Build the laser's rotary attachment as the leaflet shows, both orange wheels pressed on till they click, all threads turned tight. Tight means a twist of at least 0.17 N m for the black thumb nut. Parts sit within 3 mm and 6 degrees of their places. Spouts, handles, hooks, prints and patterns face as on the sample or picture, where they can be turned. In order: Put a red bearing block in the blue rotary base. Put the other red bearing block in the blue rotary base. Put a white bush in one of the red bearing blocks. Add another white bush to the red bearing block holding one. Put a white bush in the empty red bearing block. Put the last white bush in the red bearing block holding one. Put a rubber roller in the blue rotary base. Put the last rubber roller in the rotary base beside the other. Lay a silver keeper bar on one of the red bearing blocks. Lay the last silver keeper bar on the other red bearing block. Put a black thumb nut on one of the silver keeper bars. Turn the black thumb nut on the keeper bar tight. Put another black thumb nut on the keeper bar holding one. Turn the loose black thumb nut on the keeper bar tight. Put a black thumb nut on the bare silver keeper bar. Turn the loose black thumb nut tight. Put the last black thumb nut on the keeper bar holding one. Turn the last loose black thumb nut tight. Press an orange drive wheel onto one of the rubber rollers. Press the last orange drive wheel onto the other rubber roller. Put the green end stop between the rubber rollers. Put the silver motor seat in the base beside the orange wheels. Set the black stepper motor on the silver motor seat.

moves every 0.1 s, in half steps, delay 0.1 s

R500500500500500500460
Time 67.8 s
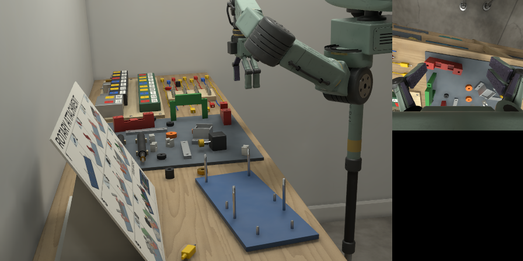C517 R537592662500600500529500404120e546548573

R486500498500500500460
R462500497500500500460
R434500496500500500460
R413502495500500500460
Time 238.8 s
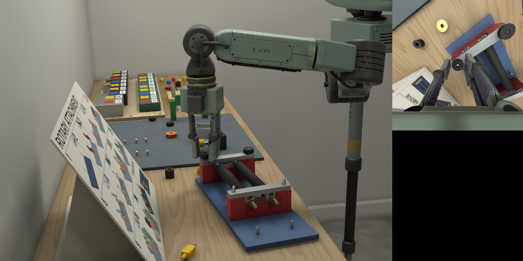C517 R504602536500600500598500483031e593556542

R499500502500384500500
R500500500500384500500
R500498500500386500500
R500500500500384500500
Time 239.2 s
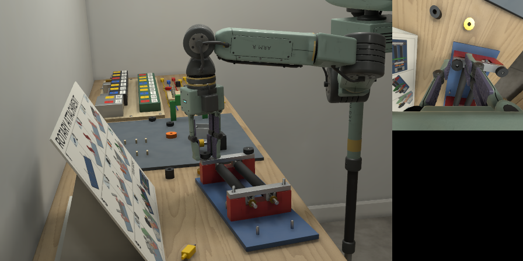C517 R504602536500600500579500561031e593552544

R500500500499384502500e503502499
R500500500500384500500e501514494
R501500498500386500500
R500498500500386500500e504496502
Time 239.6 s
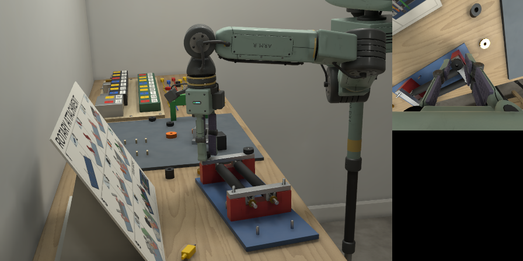C517 R504602536500600500508500600031e593552544

R500498500500386500500e500502500
R500502500500386500500e500502500
R500500500500384500500e499504497
R500500500500382500500
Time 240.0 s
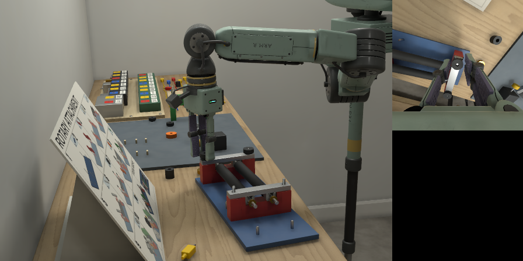C517 R504602536500600500432500574031e593552544

R500500500500384500500e501492503
R500500500500384500500e500502500
R500500500500384500500
R500500500500384500500e499508497
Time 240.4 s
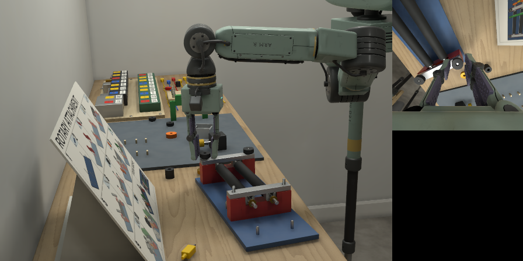C517 R504602536500600500400500499031e594551544

R500498500500386500500e499506497
R500502500500384500500
R500500500500384500500
R502498501500390500488
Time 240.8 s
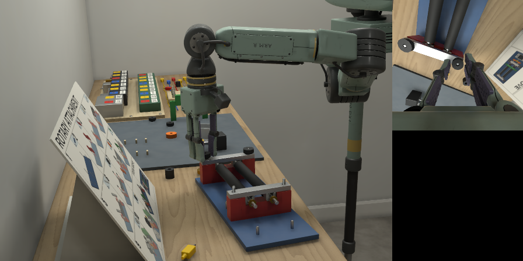C517 R504602536500600500433500426031e594550545

R500498500500428500500
R500500500500468500500
hold
R501500503500502500500
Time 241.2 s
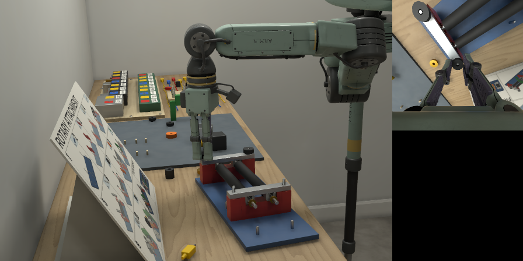C517 R504601536500600500471500404023e594547546

hold
R499500502501504498495
hold
R501500503502502501500
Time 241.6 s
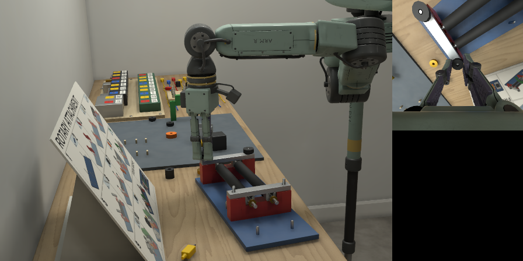C517 R504601536501600500469500405023e593547546

hold
hold
R499500502500546500500
R499500502500592500500
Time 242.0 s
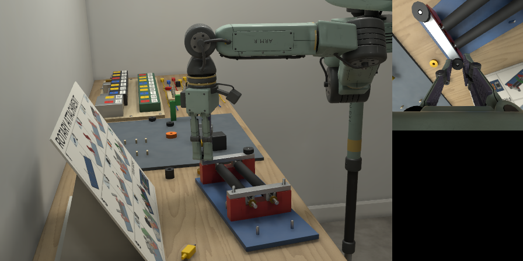C517 R504601536500600500467500405023e594548546

R499500502501616498500
R499500502500618500500
R501500503500616500500
R501500503502618501500e495532487
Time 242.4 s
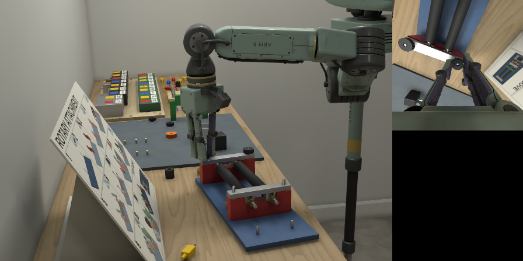C517 R504601536500600500409500458023e593553544

R499500502500618500500
R499500502500618500500
R499500502500616500500
R499500502501616498500
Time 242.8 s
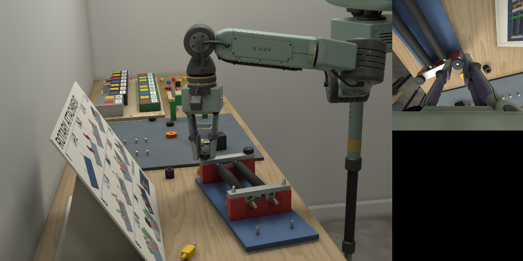C517 R504601536500600499408500539023e593558542

R499500502501616498500
R501500503500616500500
R501500503502616501500e499508497
R499500502501614498500e499496502
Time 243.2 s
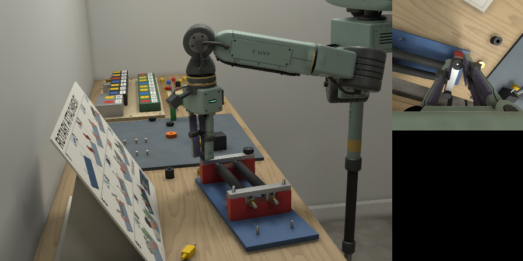C517 R504602536500600499466500594023e592562541

R499502502501616498500
R499502502500618500500
R499502502502616501500e498502499
R499502502502614501500e504492502
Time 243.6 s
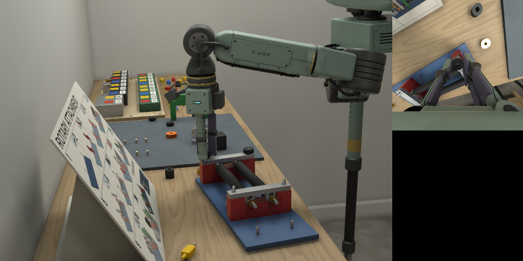C517 R504602536500600499547501588023e592562541

R499502502500616500500
R499502502500616500500
R499502502500616500500e497496501
R499502502500616500500
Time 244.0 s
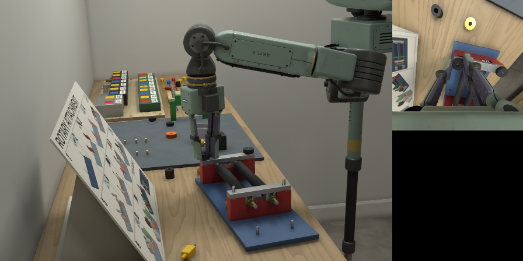C517 R504602536500600500597500525023e592562541

R499502502500616500500
R499502502501616498500e498504499
R499502502500616500500e503486503
R501502503500608500510
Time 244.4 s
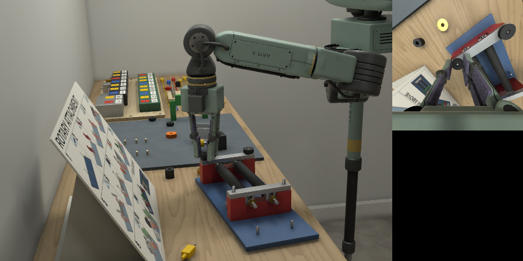C517 R504602536500600500583500445023e592561541

R499502502500572500508
R499502502501534498500
R500500500500508500500
R500500500500488500500
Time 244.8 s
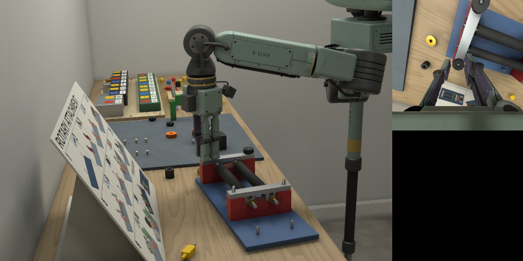C517 R504602537500600500552500414031e592562541

R501500498500448500500
R500500500500410500500
R500498500500390500500
R500498500500384500500
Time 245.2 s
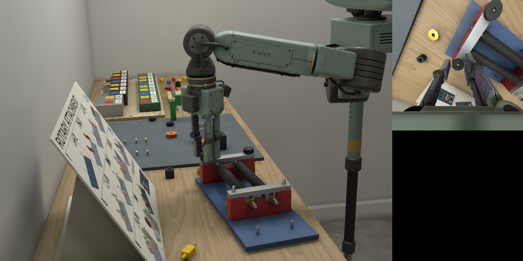C517 R504602536500600500583500444031e592560541

R501500498500382500500e505472509
R500500500500384500500
R500500500500386500500
R500500500500386500500
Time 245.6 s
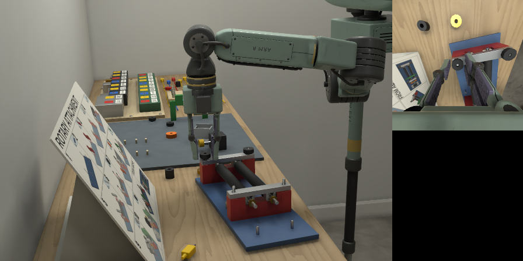C517 R504602536500600500597500525031e593554543

R500500500500386500500
R500500500500384500500e502498501
R500500500500386500500
R500500500500386500500e504494502
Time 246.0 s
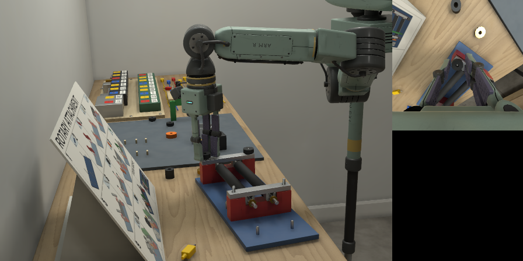C517 R504602536500600500547500588031e593552544

R500498500499386502500e503502499
R502500501500384500500
R500502500500384500500e502510496
R500498500500384500500
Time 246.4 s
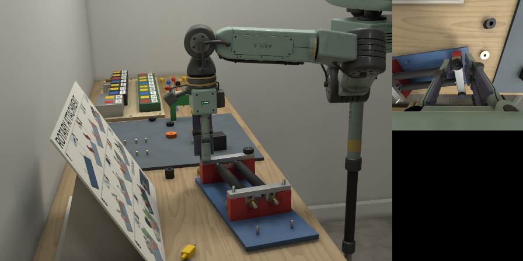C517 R504602536500600500468500595031e594552544

R500502500500384500500
R500500500500384500500e500500500
R500500500500386500500
R500500500500384500500e500500500
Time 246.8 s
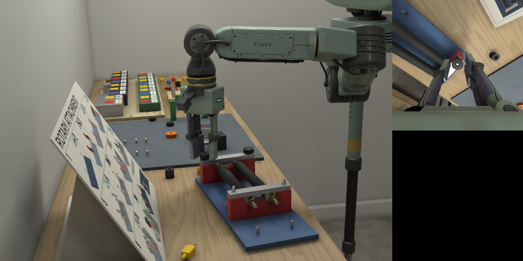C517 R504602537500600500409500540031e594552544

R500498500500382500500e499506497
R500500500500384500500
R500502500500386500500e499508497
R500500500500384500500
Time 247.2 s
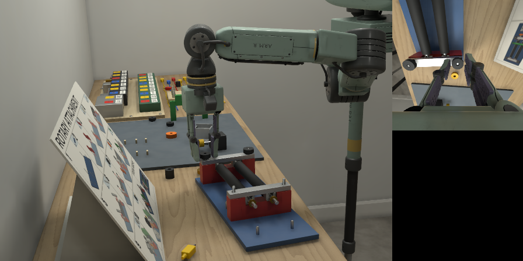C517 R504602536500600500409500459031e594552544

R500502500500386500500e501492503
R501498498500392500488
R500500500500428500500
R500500500500466500500
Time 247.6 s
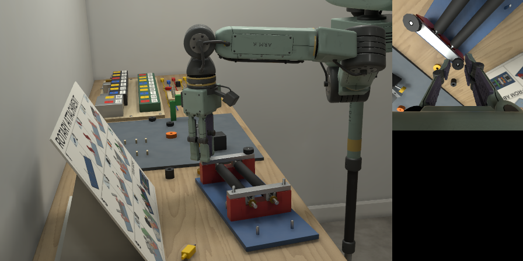C517 R504602536500600500464500407029e594549545

hold
R500500500500502500500
hold
R500500500500502500495
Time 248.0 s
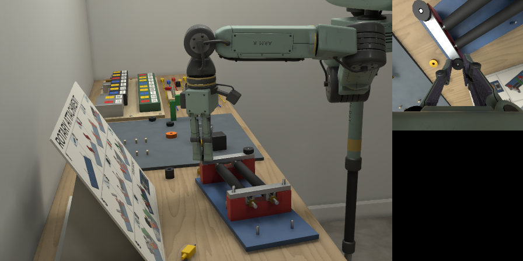C517 R504602536500600500470500405023e594549545

hold
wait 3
R500500500500546500500
R500500500500594500500
R500500500500614500500
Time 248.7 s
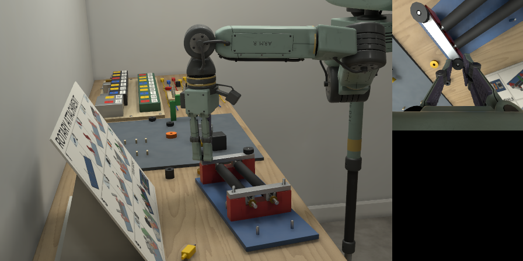C517 R504602536500600500450500413022e594551544

R500500500500614500500
R500500500500616500500
R499500502500616500500
R499500502500618500500
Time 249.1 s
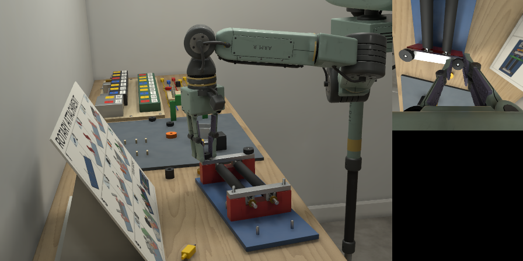C517 R504602536500600500402500478022e593556542

R499500502500616500500
R499500502501616498500
R499500502501614498500
R499500502500614500500e490526493
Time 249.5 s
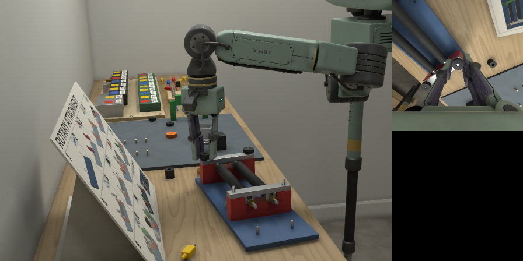C517 R504602536500600500418500557022e592560541

R499500502500616500500e494510498
R498500504500614500500e499494502
R498500504500616500500
R498500504501616498500
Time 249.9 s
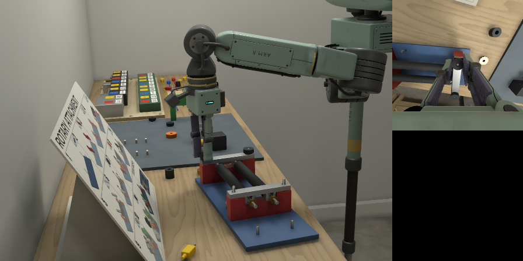C517 R504602536500600500486500599022e592562541

R498500504501616498500e497500501
R500500504502614501500e504492502
R500500504502614501500
R500500504500614500500
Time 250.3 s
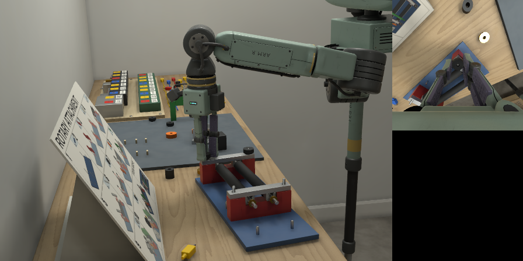C517 R504602536500600500564501577022e592562541

R500500504501616498500e501492503
R500500504501614498500
R501500503501618498500
R501500503501618498500
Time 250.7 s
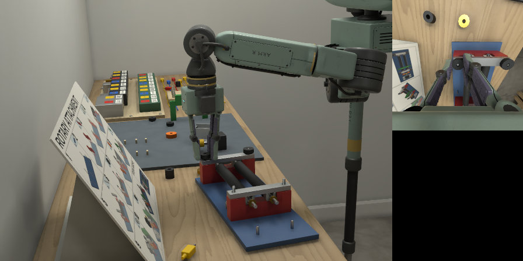C517 R504602536500600499600500505022e592563540

R501500503501616498500e501490503
R501500503501614498500
R501500503501606498510e499496502
R501500503501576498508
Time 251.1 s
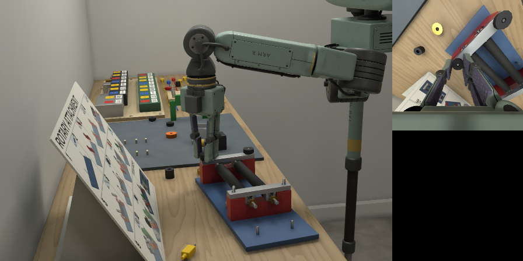C517 R504602536500600500571500430022e592562541

R501500503500534500500
R502500501500508500500
R502500501500490500500
R502500501501448498500
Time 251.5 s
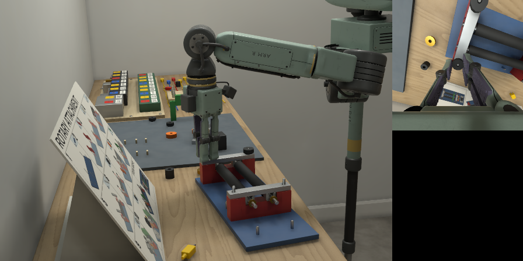C517 R504602536500600500552500415026e592562540

R500500500500408500500
R498500499500390500500
R500500500500386500500
R500500500500384500500
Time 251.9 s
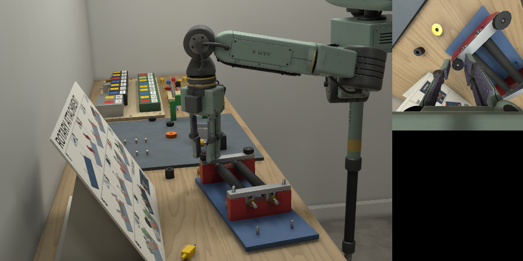C517 R504602536500600500593500463030e592559541

R500498500500384500500
R500500500500386500500
R500500500500386500500
R500500500499386502500
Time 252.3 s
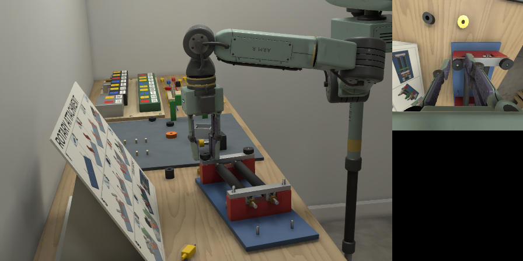C517 R504602536501600500590500544030e593555543

R500498500499384502500
R500500500500386500500e502498501
R500500500500386500500
R500502500500386500500e501504498
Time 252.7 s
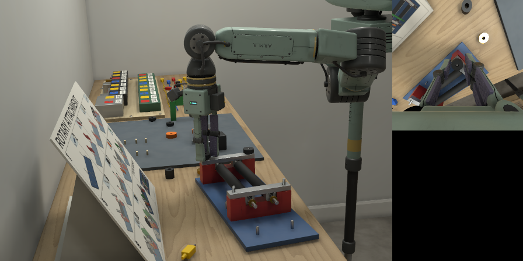C517 R504602536500600500529500596030e593552544

R500498500500384500500e503504499
R500500500500386500500
R500500500500382500500e500502500
R500500500500384500500
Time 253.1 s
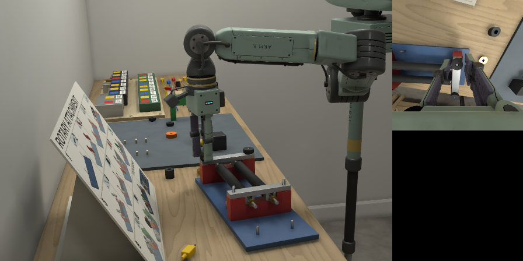C517 R504602536500600500448500586030e593552544

R500502500500386500500e502498501
R500498500500386500500e501504498
R502500501500386500500
R500500500500384500500e501494503
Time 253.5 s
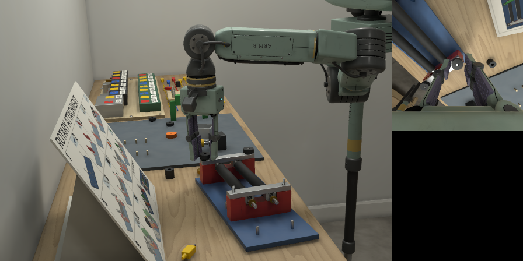C517 R504602536500600500402500521030e594552544

R500500500500384500500e501502498
R500500500500388500500
R500502500500384500500e500500500
R500498500500382500500e501506498
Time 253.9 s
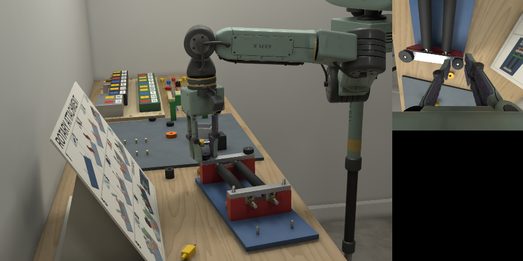C517 R504602536500600500419500442030e594551544

R500500500500392500488
R500500500500428500500
R500500500500466500500
R500500500500494500500
